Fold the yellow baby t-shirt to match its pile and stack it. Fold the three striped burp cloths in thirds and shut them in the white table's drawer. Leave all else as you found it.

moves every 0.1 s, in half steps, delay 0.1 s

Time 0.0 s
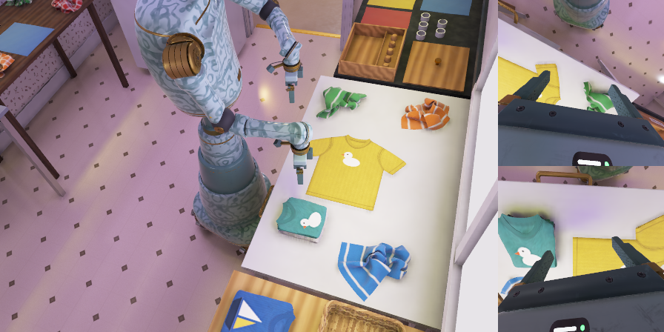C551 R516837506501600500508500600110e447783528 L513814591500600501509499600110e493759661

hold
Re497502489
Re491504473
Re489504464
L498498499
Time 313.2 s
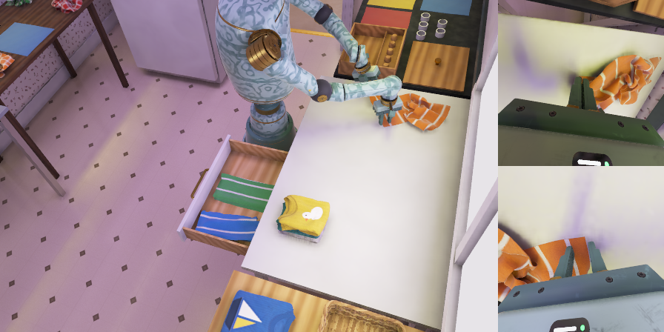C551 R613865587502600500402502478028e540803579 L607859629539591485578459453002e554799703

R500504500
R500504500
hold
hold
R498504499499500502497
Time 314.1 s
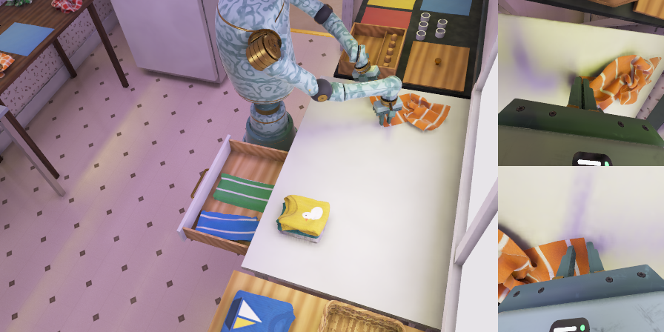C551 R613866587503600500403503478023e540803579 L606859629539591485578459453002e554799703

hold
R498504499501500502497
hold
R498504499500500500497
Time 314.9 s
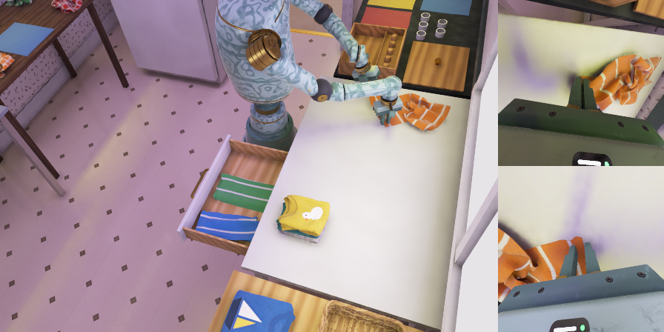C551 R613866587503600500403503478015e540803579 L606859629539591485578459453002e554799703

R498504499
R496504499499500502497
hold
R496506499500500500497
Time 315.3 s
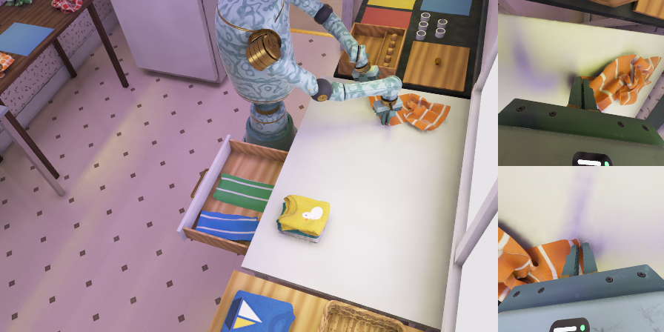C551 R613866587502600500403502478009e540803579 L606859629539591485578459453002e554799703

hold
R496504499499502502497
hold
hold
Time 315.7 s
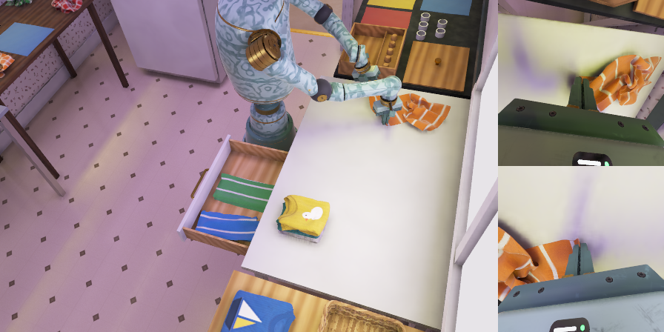C551 R613866587502600500402502478002e540803579 L606859629539591485578459453002e554799703

hold
hold
R498504499500500500507
hold
R498506499
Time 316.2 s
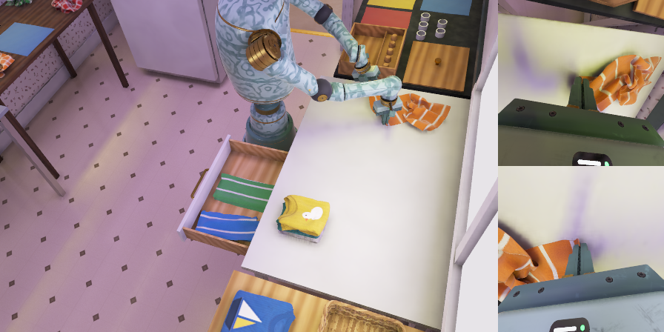C551 R613866587502600500402502478002e540803579 L606859629539591485578459453002e554799703

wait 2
R497494497499502498490 L502492499499496502500
R493482494496504493500 L502482499499492504500
R490464491496508486500 L504468499496488505500
R486450492495510482500 L504460499496486507500
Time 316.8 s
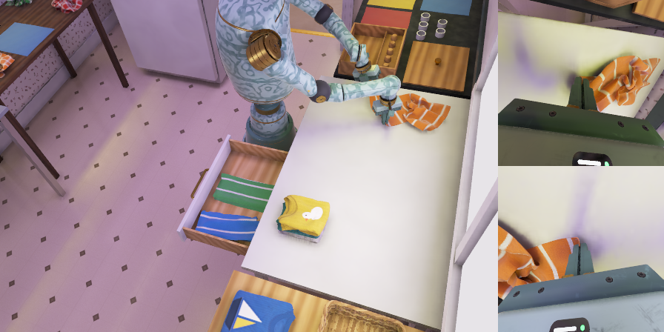C551 R612864586505600499402505480002e538805579 L607857629538591486580460456002e555799702

R484442491495512482500 L504452501496484507500
R483438493497514482500e464524486 L501448502497482503500
R485432494501514482500 L500444506498480499500
R485426494505514483500 L502440507499480498500
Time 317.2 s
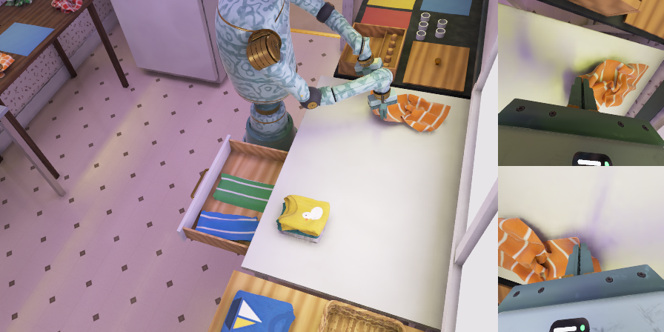C551 R609853585518598495402517488002e529811577 L608847629536592488586462466002e557796702

R483420493507514483500 L500436508499480498500
R485416494505514483500e487508478 L500432508499480498500
R485414494505514483500e495504474 L502428509499482498500
R487412494505512483500e503500476 L500426506499482498500
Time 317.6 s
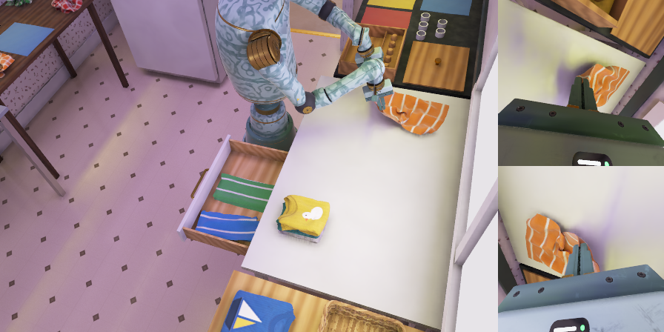C551 R605834583532595496405532499002e524814572 L608832631540591492589459482002e560793702

R489412495505510483500e509494474 L498426506499482496500
R491412493505510483500e517490467 L499422504500486494500
R491412493502506486500e526482458 L497420503500492492500
R493412494499502487500e536472444 L493418502501496490500
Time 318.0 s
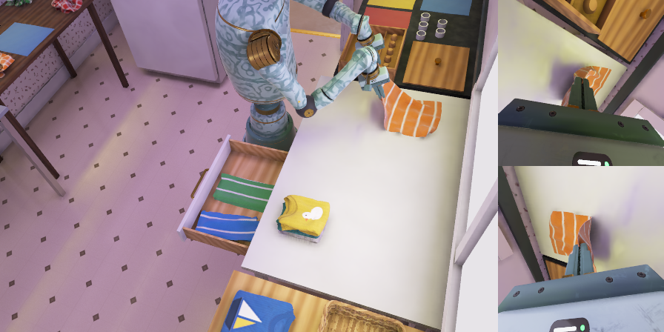C551 R603818582542591496410542507002e526813568 L608818632544590496589456491002e563789701

R495410495499500487500e544460433 L493414504501498488500
R497408495499500487500e551444415 L493412504501498488500
R497408495499500487500e556422397 L492410506501498488500
R496408493499500487500e551410398 L493410504501498488500e536410512
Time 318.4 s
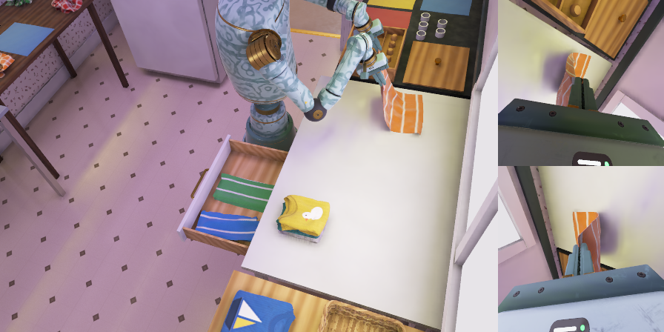C551 R602800581551586495414551507002e534805554 L607800633551586497586449493002e568781701

R494408492501500488500e543408419 L493412504501498488500e537392517
R493408494499500487500e538410438 L495412505501498488500e529390514
R495408495498500485500e532414451 L495412505502500486500e518402509
R497408495498500485500e528416460 L495412503502500486500
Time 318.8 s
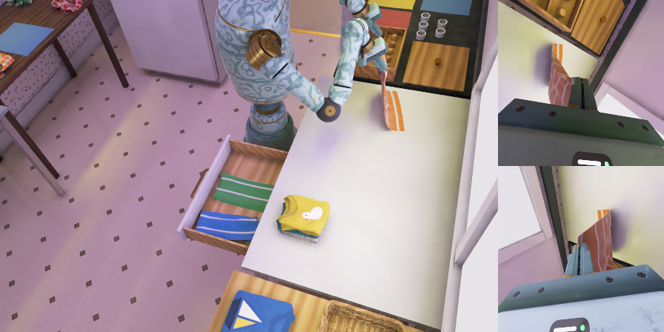C551 R601779580560580495420560507002e546782534 L605778633561580498579440493002e575756704

R497408495500500485500e523418469 L496412501500498485500e505406504
R497410495498500485500e519422476 L496414501500498485500e501408504
R497426495499500487500e513438483 L498430501499498487500
R499448498499500489500 L498452501500500492500
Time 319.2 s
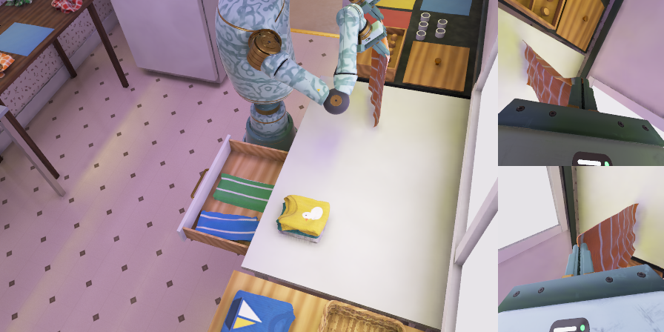C551 R600763579567574494426567506002e549770530 L605762633568573499573432494002e576741704

R501472498 L499476502
R501488498 L502492501
R501496498500502500500
L500500500
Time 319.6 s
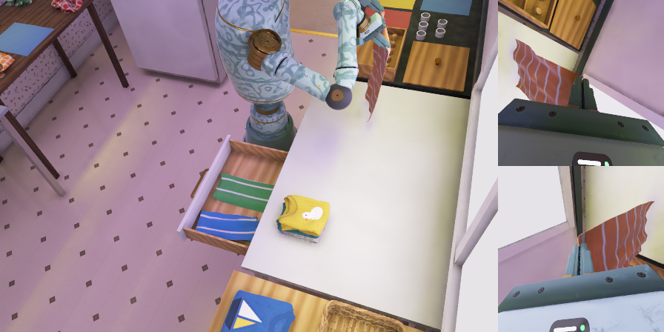C551 R600756579570571495429570506002e551764529 L604756633571571499571429494002e575736704

hold
hold
hold
hold
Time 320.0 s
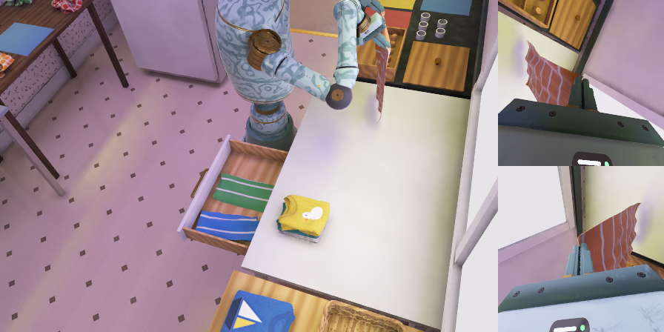C551 R600756579570571494429570506002e551764529 L604755633571571499571429494002e575736704

hold
hold
hold
hold
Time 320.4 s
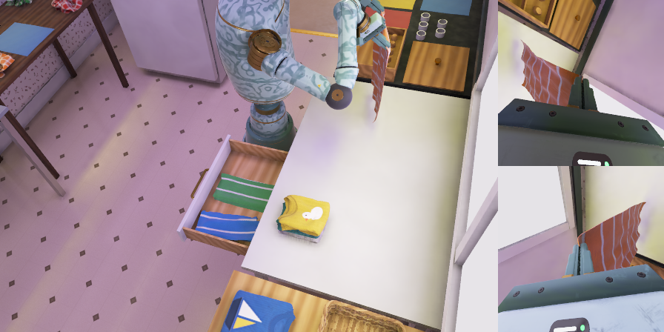C551 R600756579570571494429570506002e551764529 L604755633571571499571429494002e575736704

hold
hold
hold
hold
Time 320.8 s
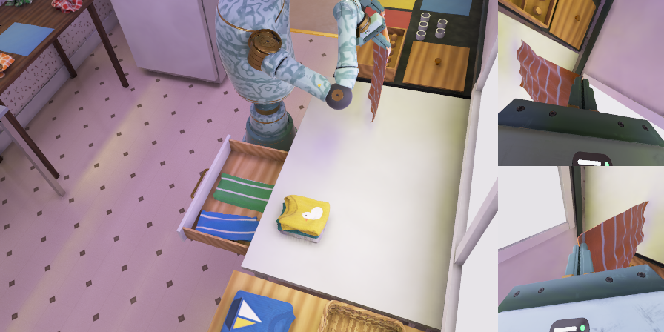C551 R600756579570571494429570506002e551764529 L604755633571571499571429494002e575736704

hold
hold
hold
hold
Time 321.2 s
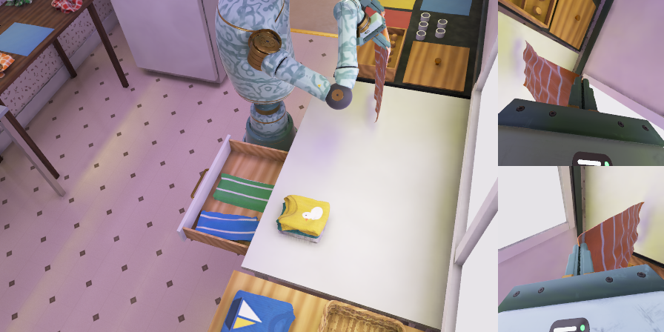C551 R600756579570571494429570506002e551764529 L604755633571571499571429494002e575736704

hold
hold
hold
hold
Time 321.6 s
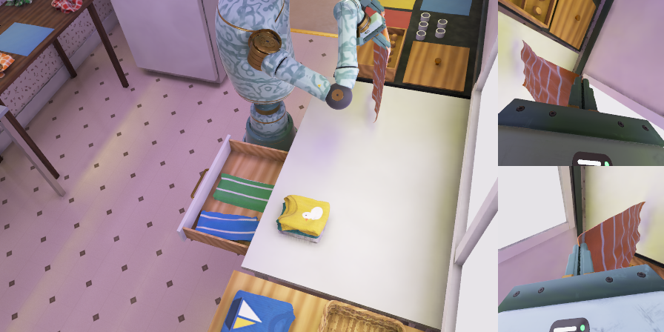C551 R600756579570571494429570506002e551764529 L604755633571571499571429494002e575736704

hold
hold
hold
hold
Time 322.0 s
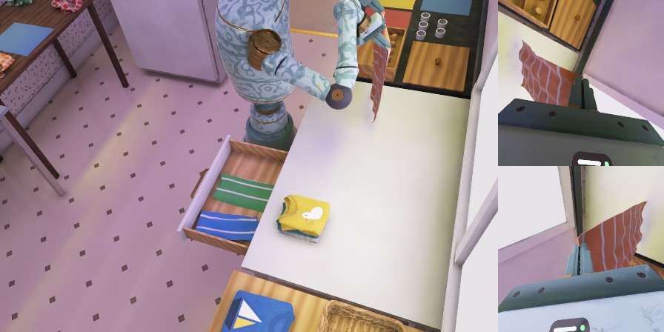C551 R600756579570571494429570506002e551764529 L604755633571571499571429494002e575736704

hold
hold
hold
hold
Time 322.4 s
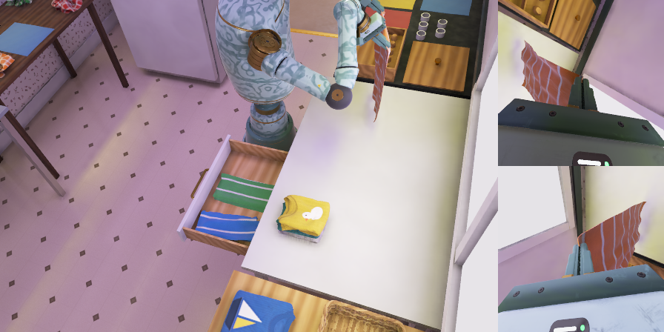C551 R600756579570571494429570506002e551764529 L604755633571571499571429494002e575736704

hold
hold
hold
hold
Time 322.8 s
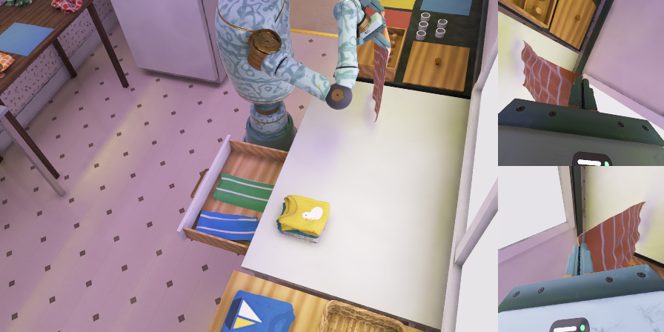C551 R600756579570571494429570506002e551764529 L604755633571571499571429494002e575736704

hold
hold
hold
hold
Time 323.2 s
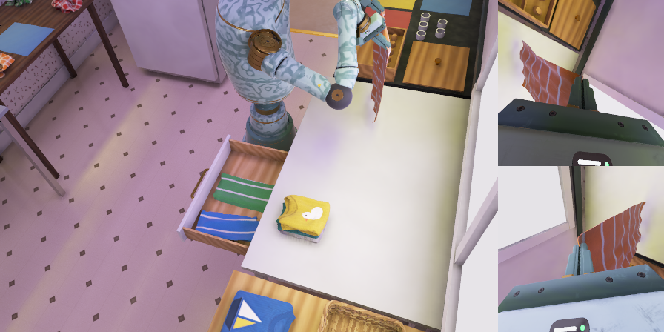C551 R600756579570571494429570506002e551764529 L604755633571571499571429494002e575736704

hold
B500500498
B499500493
B498501487
B498501481
B497501475
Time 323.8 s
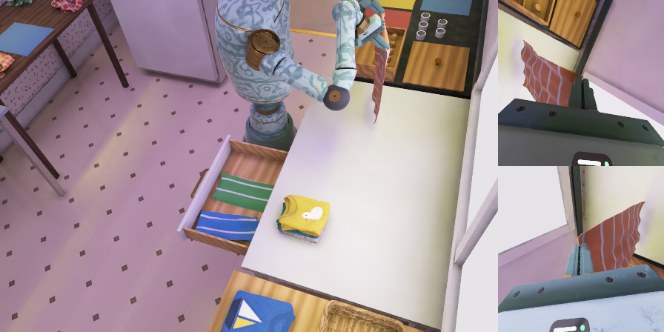C551 R597756576570571492429570509002e546764527 L604756629570571496570430491002e577736701

L499500502 B496502469
B496503463
B496503457
B495502452
